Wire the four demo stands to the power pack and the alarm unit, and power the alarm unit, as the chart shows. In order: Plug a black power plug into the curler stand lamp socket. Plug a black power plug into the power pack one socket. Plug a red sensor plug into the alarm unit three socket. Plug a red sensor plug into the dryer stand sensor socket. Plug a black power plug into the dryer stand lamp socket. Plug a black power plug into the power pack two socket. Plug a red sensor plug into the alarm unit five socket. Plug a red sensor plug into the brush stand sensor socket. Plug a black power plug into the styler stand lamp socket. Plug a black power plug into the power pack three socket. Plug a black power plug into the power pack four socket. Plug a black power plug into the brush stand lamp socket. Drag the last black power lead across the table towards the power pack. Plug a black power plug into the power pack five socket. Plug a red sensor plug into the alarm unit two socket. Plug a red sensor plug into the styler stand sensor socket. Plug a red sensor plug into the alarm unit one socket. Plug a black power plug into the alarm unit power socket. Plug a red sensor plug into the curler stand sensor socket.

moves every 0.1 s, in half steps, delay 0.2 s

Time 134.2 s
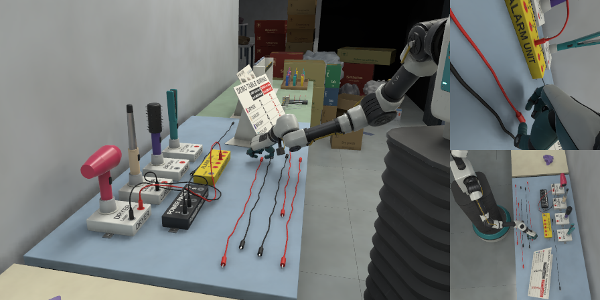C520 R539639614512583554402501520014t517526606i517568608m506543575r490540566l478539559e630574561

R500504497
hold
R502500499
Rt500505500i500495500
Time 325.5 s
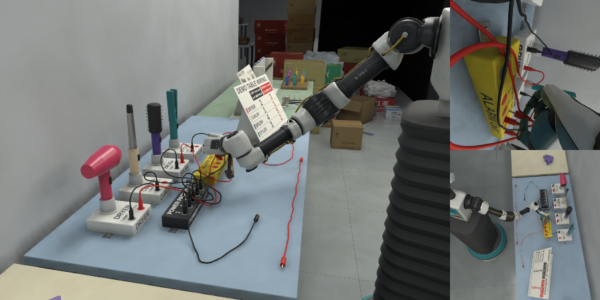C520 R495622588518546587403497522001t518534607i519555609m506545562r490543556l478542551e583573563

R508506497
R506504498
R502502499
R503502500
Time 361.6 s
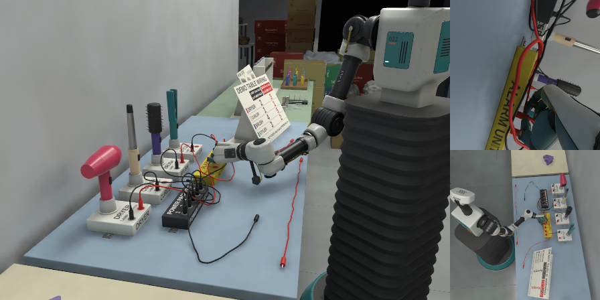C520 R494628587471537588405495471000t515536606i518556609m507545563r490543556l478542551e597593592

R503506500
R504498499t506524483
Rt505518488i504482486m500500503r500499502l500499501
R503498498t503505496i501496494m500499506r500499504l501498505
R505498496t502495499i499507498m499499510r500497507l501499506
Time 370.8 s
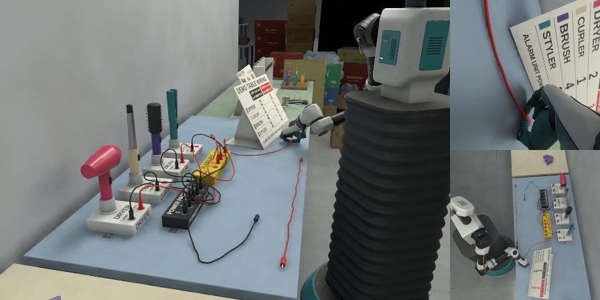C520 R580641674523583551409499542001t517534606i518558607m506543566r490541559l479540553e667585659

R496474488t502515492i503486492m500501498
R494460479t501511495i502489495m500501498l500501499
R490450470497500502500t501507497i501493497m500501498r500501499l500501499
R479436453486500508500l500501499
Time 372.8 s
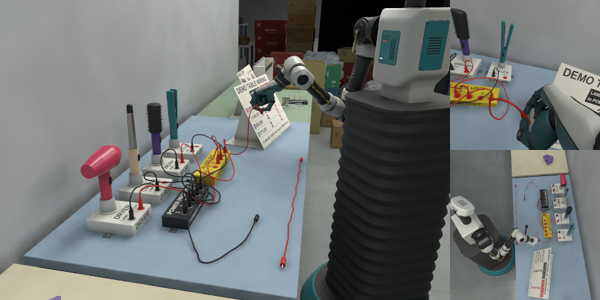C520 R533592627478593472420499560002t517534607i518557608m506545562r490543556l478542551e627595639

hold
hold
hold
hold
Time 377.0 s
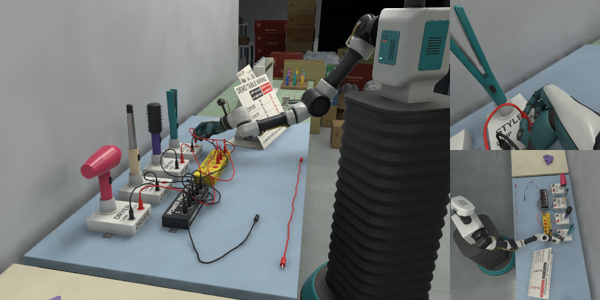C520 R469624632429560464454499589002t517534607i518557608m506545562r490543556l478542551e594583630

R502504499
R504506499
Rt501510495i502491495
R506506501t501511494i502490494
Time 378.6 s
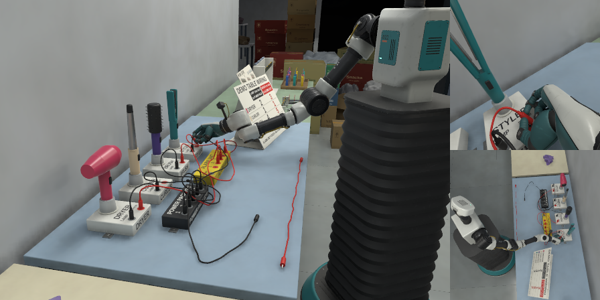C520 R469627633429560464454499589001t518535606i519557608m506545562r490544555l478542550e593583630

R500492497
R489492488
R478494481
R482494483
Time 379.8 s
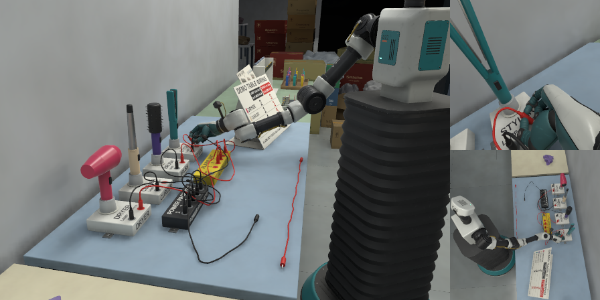C520 R465626630429560464454499589001t517535606i518557608m506545562r490543556l478542551e589580627

R506500501i501494497
R504502499
R506502501
R507498502t501505498
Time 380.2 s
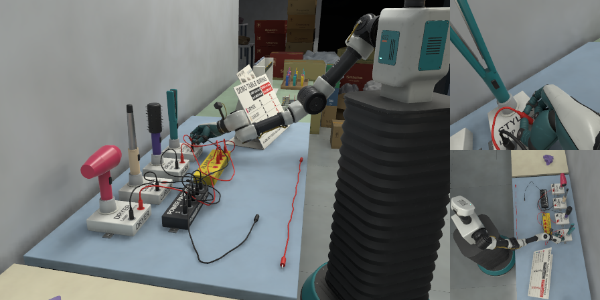C520 R466627630429560463454499589001t517535606i518557608m506545562r490543556l478542551e589580628

R511496504
R511494504
R511494504
R511494504
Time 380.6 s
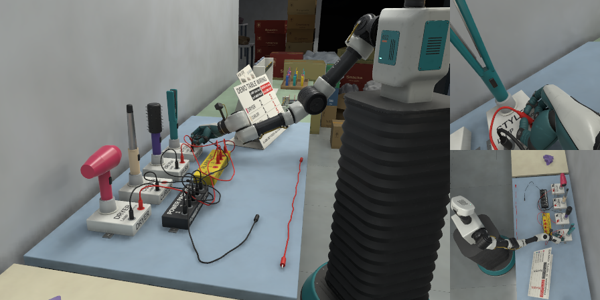C520 R467627631429560463453499589001t518535606i518557608m506545562r490543556l478542551e590581628

R512496503t499506497
R512496503t499507496i501493496
R510498503t499506497i501494497
R508500504t499507496i501493496
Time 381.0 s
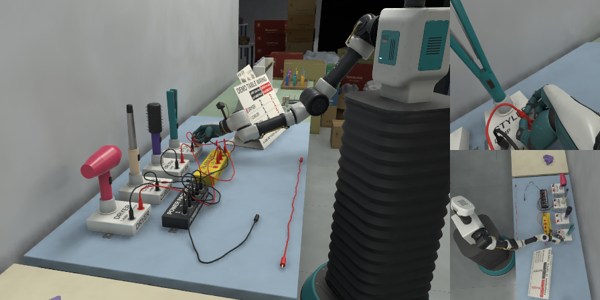C520 R469627632429560463454499589002t519534607i518557608m506545562r490543556l478542551e592583629

R507500502t499507497i501494497
Rt500508496i502493496
Rt500509495i502492495
Rt500510495i502491495
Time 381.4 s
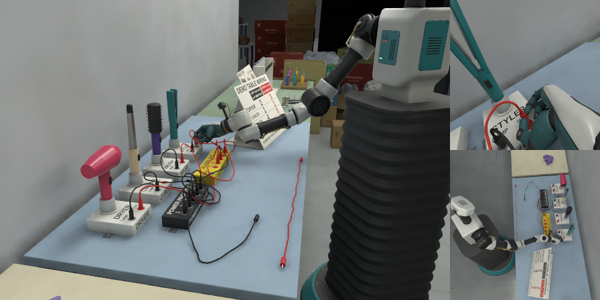C520 R470627633429560464453499589002t518534607i518557608m506545562r490543556l478542551e594583630

Rt500511494i501490494
Rt500512494i501489494
R502498499501500502500t501517490i503485490m500500501
R503502498502500503500t501518489i504484489
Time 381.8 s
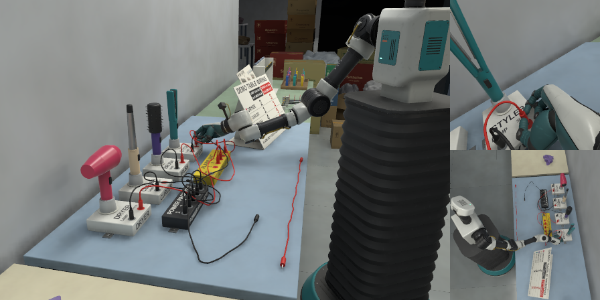C520 R470627633429560464454499589002t518534607i519557608m506545562r490543556l478542551e594583630

R503506498505500504500
R505510496
R505510496503500500500
R503508498
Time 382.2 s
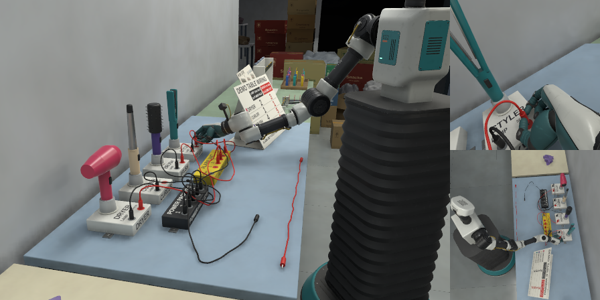C520 R470628633428559465454496589002t519534607i518557608m506545563r490543556l478542551e593583630

R503510498
hold
hold
R503510498503500498500t500521486i504482488
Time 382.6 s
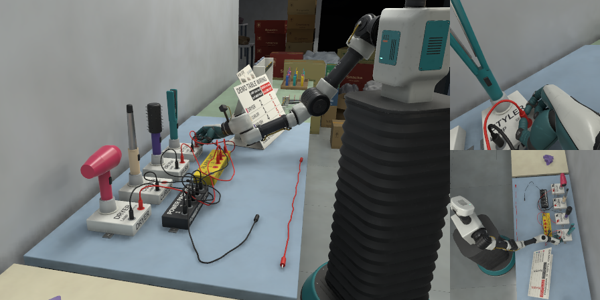C520 R470629633427559466454495589002t519534607i518557608m506545563r490543556l478542551e593583630

R505512496506500498500t501524483i505479485
R505516496506500498500t501525483i505478485
R505520496506500498500
R505524496
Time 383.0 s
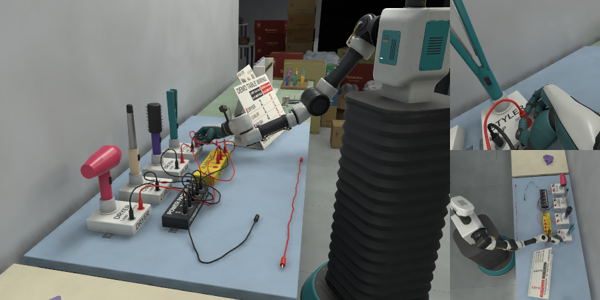C520 R470629633427560467454493588002t520534607i519557608m506545563r490543556l478542551e593583630

R505526496503500498500
R503524498
hold
R503516498500500497500
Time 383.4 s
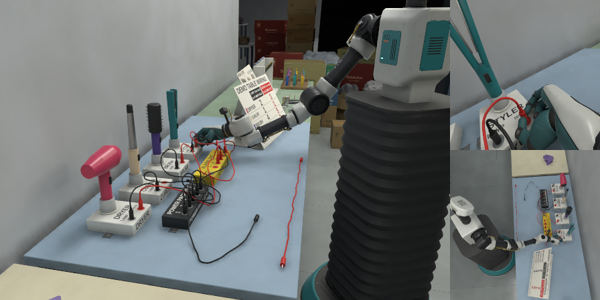C520 R471631633427561469454491588001t521535607i519557608m506545563r490543556l478542551e592582630

hold
hold
R502504499
R503496500t500519488i504482488
R503496500t500507497i501493497
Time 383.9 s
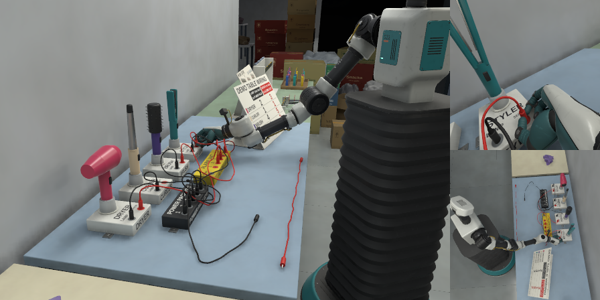C520 R471631633427561469454490588001t521535606i519557608m506545563r490543556l478542551e592582630

Rt500499500i500501500
R506496501t500497500i500504500
R508494501t500495500i500506500
R511486502t498493501i499508500m500499505r500498503l501498502
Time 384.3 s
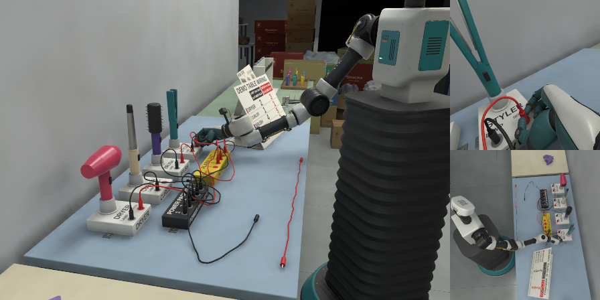C520 R471631633428562469454491588002t521534607i518557608m506545563r490543556l478542551e593583630

R515478504t497497500i499505500m500500506r500499503l500499503
R521472504502500499500m500500506r500499505l500499504
R522468506504500495500t498501499m500500506r500499503l500499503
R521466504504500492500m500499505r500497504l501498504
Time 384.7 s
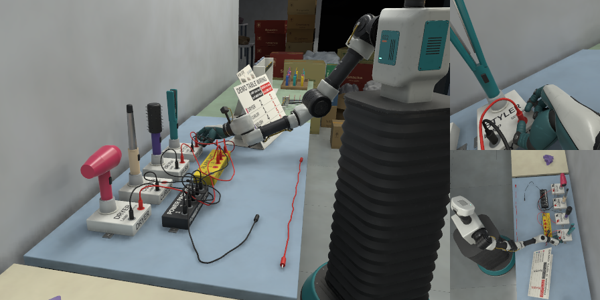C520 R473629634428562469454491588012t520528607i518565608m506544567r490542558l478541553e596585631

R519462505504500489500r500499505
R521456504505498486500l501499503
R522446503508498484500t500497500i500502499m500500501r500500502
R527436499510498480500r500500501
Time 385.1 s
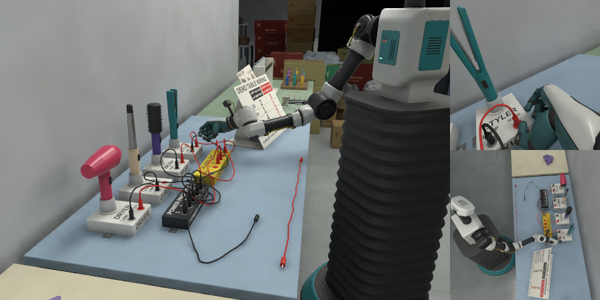C520 R477622636432567470453492588011t518529606i517565608m506544573r490540564l478539558e602588633

R530426493511496474500
R531420481511494472500l500501501
R534422469512494473500
R537438452509496478500
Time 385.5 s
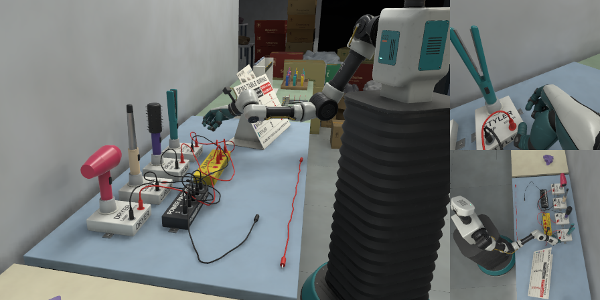C520 R483610635445579473450494586014t518526606i517567607m506544574r490540566l479538559e602588632

R536460445506496485500
R525478461504498492500
R511490484
R503496498
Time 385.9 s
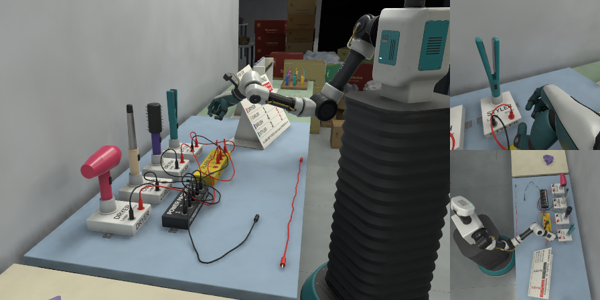C520 R490600627456587476446496584014t518526606i517567607m506544574r490540566l478539560e600587626

hold
hold
hold
hold
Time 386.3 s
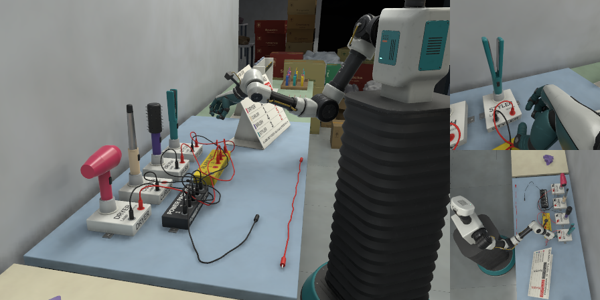C520 R491599626457587477446496584014t518526606i517567607m506544574r490540566l478539560e601588624

R502496496
hold
hold
hold
B501502503
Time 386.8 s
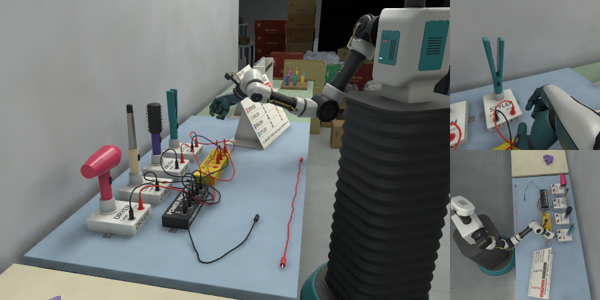C520 R491599625457587477446496584014t518526606i517567607m506544574r490540566l478539560e601588624

B502507511
B505515523
B507524536
B509532548
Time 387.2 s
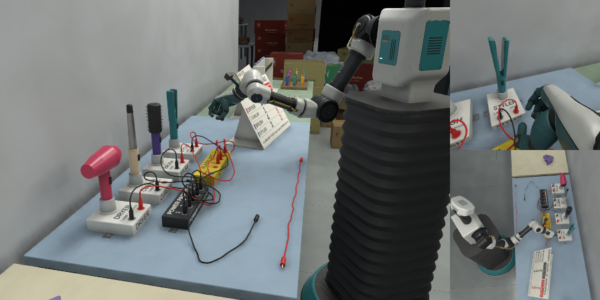C520 R490599617458587475443496582014t518526606i517567607m506544574r490540566l478539560e599588618

B510538558
B511543566
R503498500 B512547572
B513549575
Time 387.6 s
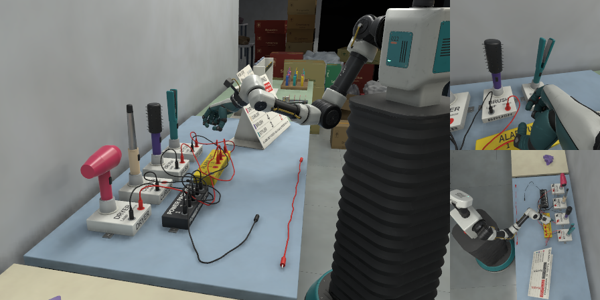C520 R488599572463587469430496571014t518526606i517567607m506544574r490540566l478539560e596588592

B513550577
B512551577
B512548574
B511545569
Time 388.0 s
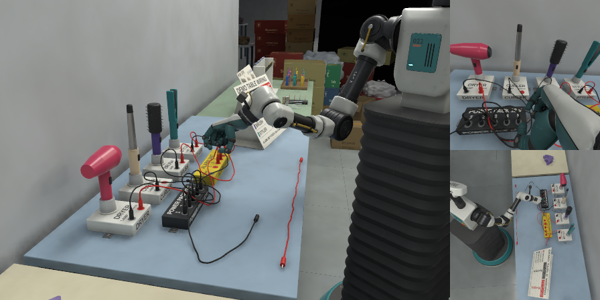C520 R497600512471587461416496554014t518526606i517567607m506544574r490540566l478539560e598588556

B510540561
B509534553
B508527542
B506520531
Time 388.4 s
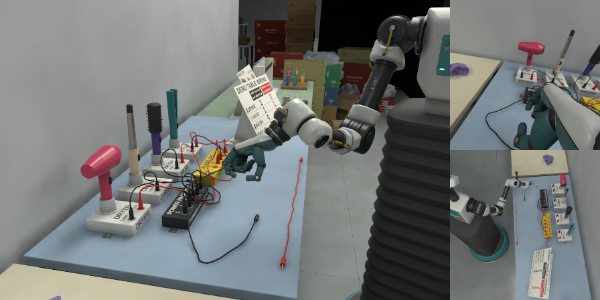C520 R515599466478587457407496537014t518526606i517567607m506544574r490540566l478539560e605588529

B503511517
hold
hold
hold
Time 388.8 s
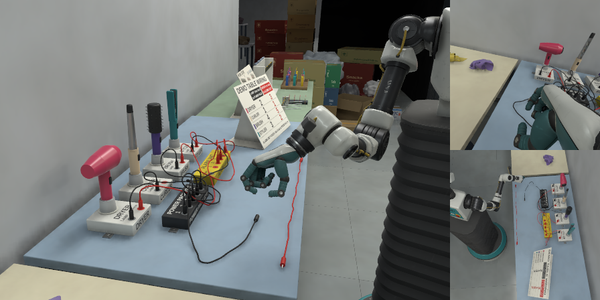C520 R523599451481587455405496531014t518526606i517567607m506544574r490540566l478539560e609588519

hold
hold
hold
hold
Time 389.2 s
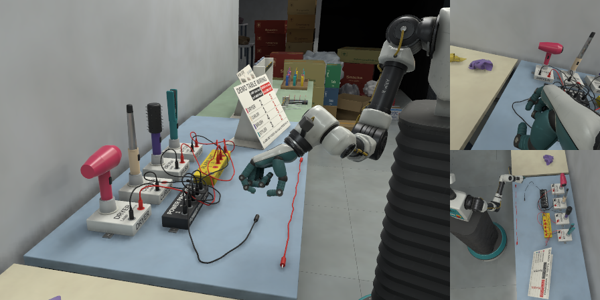C520 R522600452481587455405496532014t518526606i517567607m506544574r490540566l478539560e608588520

hold
hold
R532510489500498500500
R559530475499496498500
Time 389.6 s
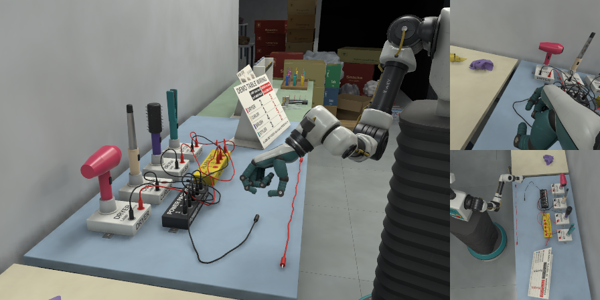C520 R523599452481587455405496532014t518526606i517567607m506544574r490540566l478539560e609588519

R567562472499496498500
R550584480499494498500
R534604489499492496500
R521608494499492496500
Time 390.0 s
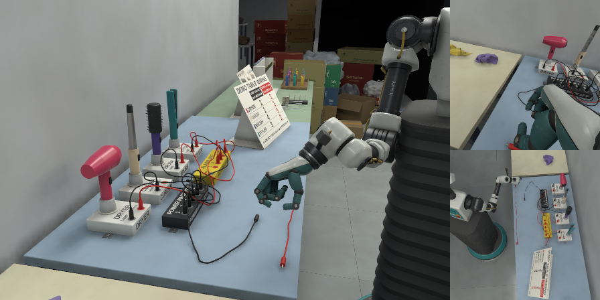C520 R534611447484587454404497528015t518526606i517567607m506544574r490540566l478539560e619591519

R512598496499494498500
R509584498499496498500
R504560499
R503540500
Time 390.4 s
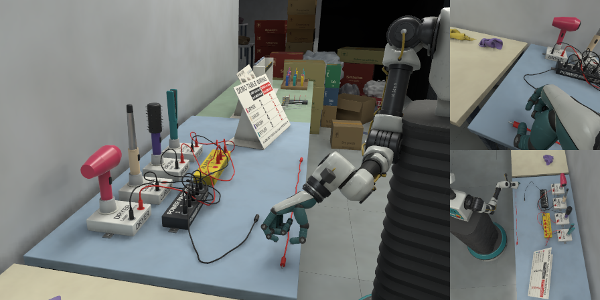C520 R536631446488588453403499524015t518526606i517567607m506544574r490540566l478539560e622592521

R503518500
hold
R503496500500498500500
hold
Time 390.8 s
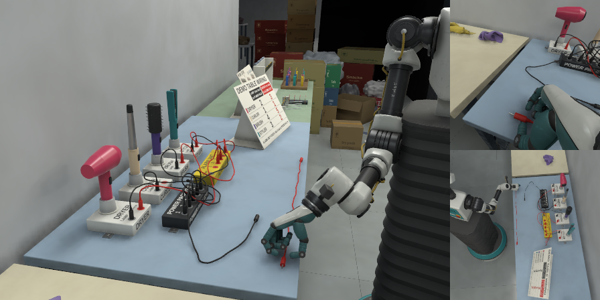C520 R537639446488587453403500524015t518526606i517567607m506544574r490540566l478539560e622592522

hold
hold
hold
R500496500
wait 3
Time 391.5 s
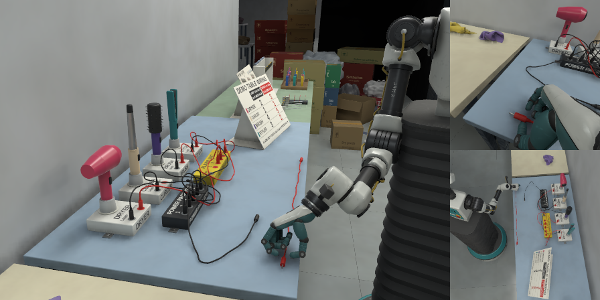C520 R537639446489588453403500523015t518526606i517567607m506544574r490540566l478539560e621592522

R499506498500502500500
R498514497500504500500
R500516497
R503512500
R504506502
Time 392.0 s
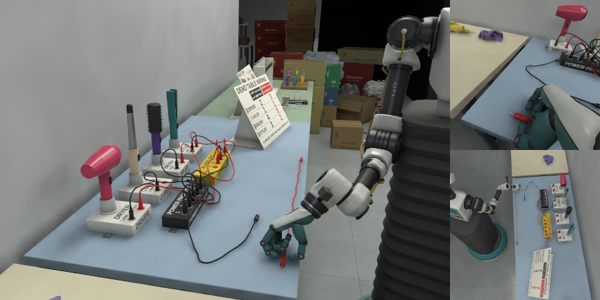C520 R536641446488588453403500525015t518526606i517567607m506544574r490540566l478539560e621592521

Rt499500500
R503502500t499505500i500496500
hold
Ri500496500
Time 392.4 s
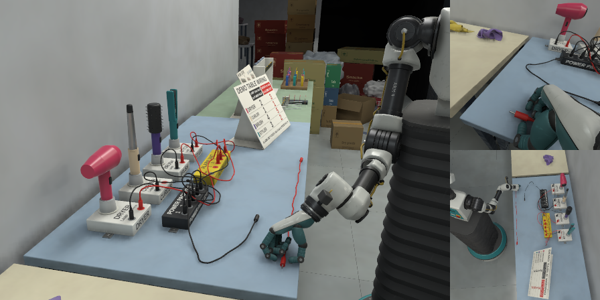C520 R536642446488587453403500525014t518526606i518567607m506544574r490540566l478539560e621592521

Ri500496500
Rt499502500i500496500
Ri500496501
Rt500503501i501496501
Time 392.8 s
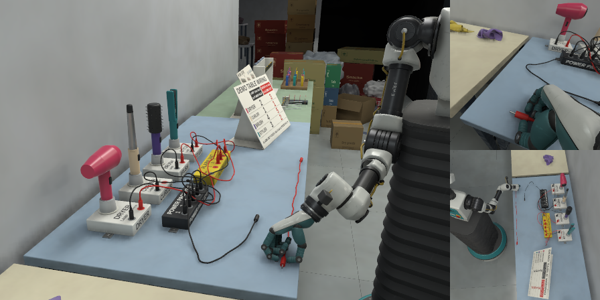C520 R536642445488587453403500525007t518531606i518561607m506544574r490540566l478539560e621592521

Rt500503500i501496500
Rt500504500i501495500
Rt500500499i500499499
Rt500502498i500497498m500500499r500500499l501500499
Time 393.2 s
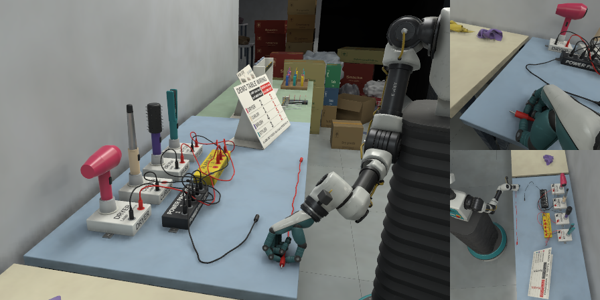C520 R536642446488587453403500525002t518534606i519557608m506544574r490540566l478539560e621592521

Rt500505497i501495497m500500497r500500497l501500497
Ri501494497
Rt500506498i501494498m500500497r500500497l501500497
Ri501494498m500500497r500500497l501500497
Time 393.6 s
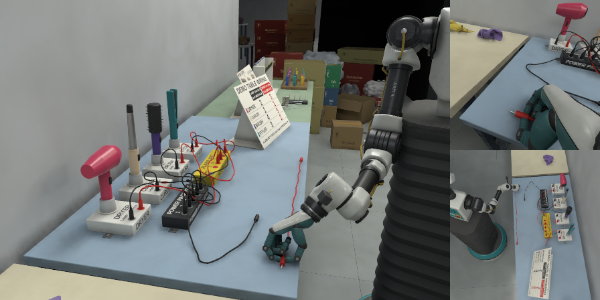C520 R536642445488587453403500525001t518534605i519557607m506544572r490540564l479539558e621592521

Rm500500497
Rm500500497r500500497l500500498
Ri500494497m500500497r500500497l500500498
R501494502t501510495i501490494m500500497
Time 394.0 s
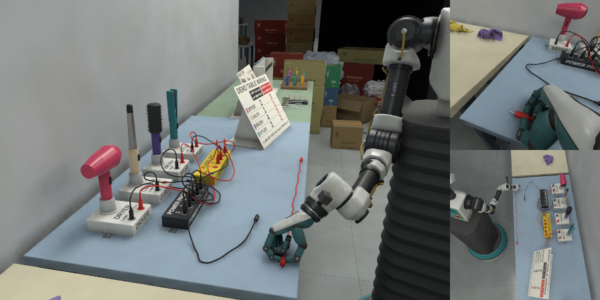C520 R536642446488587453403500525001t518535606i520556607m506544568r490540561l479539555e621592521

R501482502t501514493i502487492m500500497r500501498l500501498
R497466502t501512494i502488493m500500497
R495450504503500500500t501509496i502491496m500501498r500501498
R490434510507500500500t501506497i500493497m500501498r500501499l500501499
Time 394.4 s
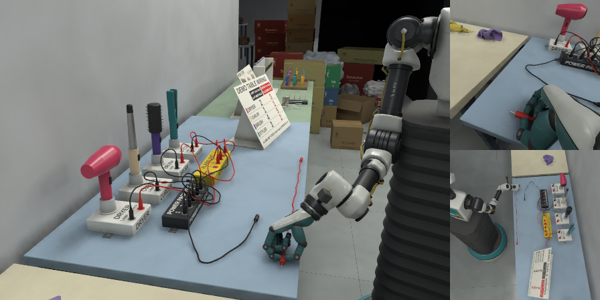C520 R536639446488588453403500525000t518535606i520556608m506544564r490541558l479540552e621592521

R485414516514498499500t501507497
R478404527519498498500t501508496i500492496r499501499l500501499
R475404537522498499500t501509495i501491495r499501499
R472408546523496497500t502511495i502490494r499501499
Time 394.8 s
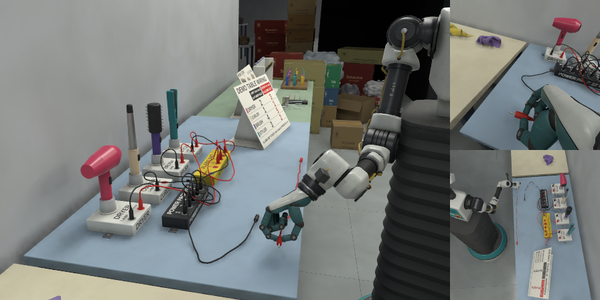C520 R532623450489591461403499524001t518535606i519556608m506545562r490541557l478541551e617591520

R471410555526496498500t502512494i502488493r500501499
R468414560526496498500t502514493i502487492
R467422565528498497500t502516491i500485490r500501500
R468428570528498497500i503486491
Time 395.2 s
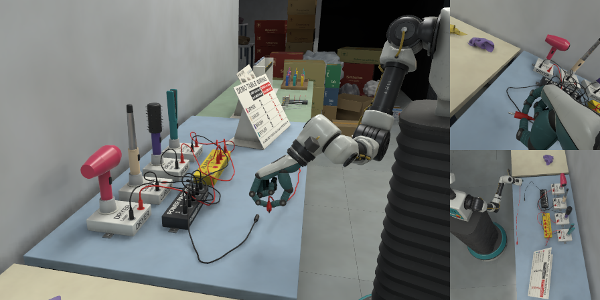C520 R526606461491597477402496521001t518535606i519556608m506545562r490542556l478542551e608588521

R467434575529496498500
R465438579529496498500t502513493i503487492
R467446583529496498500t501512494i502489493
R467450585530496497500t501507497i502493496
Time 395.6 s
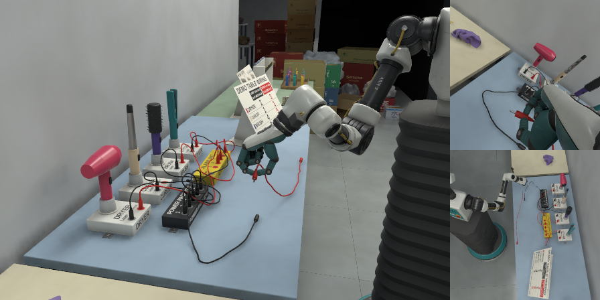C520 R518593477493600496402494518000t518535606i519556608m506545562r490543556l478542551e596583526

R466456588530498497500
R466460591530498497500
R467468593530496497500i499493496
R467476593530496497500
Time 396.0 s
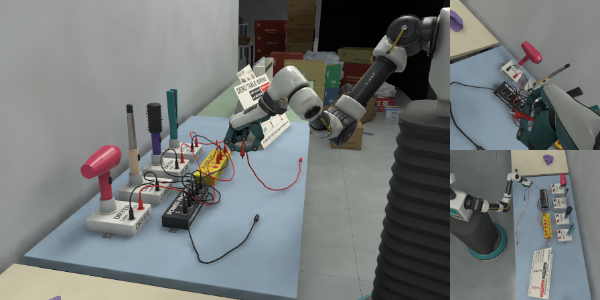C520 R512585494495599515401493515001t518535607i520556608m506545562r490543556l478542551e588579532

R469480594532496499500
R470486596532496499500t501508496
R471490597530496497500t501507496
R471498597529498498500
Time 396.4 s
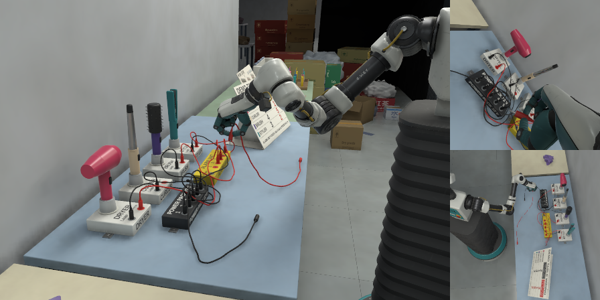C520 R504581514496593536401492510001t518535606i519556608m506545562r490543556l478542551e580574545

R472506599529496498500
R476512594529496498500
R478514587526498498500
R486512564519498498500
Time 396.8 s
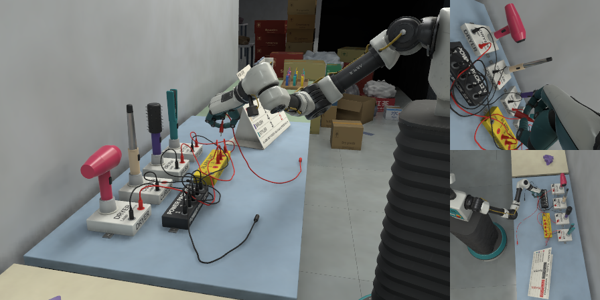C520 R498581536497584555400493506001t518535606i519556608m506545562r490543556l478542551e576567562

R495504529510498500500
hold
hold
hold
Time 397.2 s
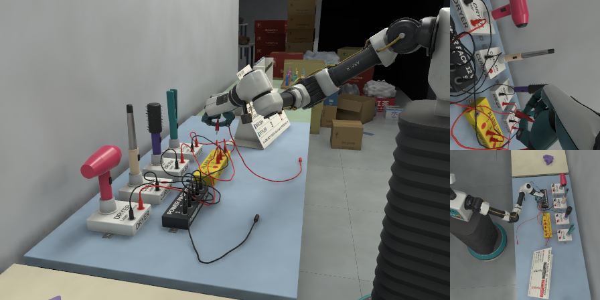C520 R495583547497577564400493504001t518535606i519556608m506545562r490543556l478542551e575562573

hold
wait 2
R502498499
hold
hold
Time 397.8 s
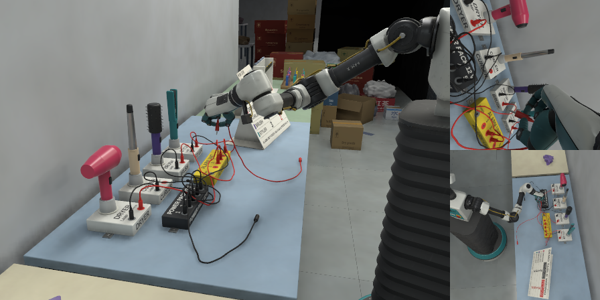C520 R495583547497577564400493504001t518535606i519556608m506545562r490543556l478542551e575562573

hold
R495498536503500500500
R489502571507500500500
R482514592516500501500
R482534592524500502500t501509496i502491495
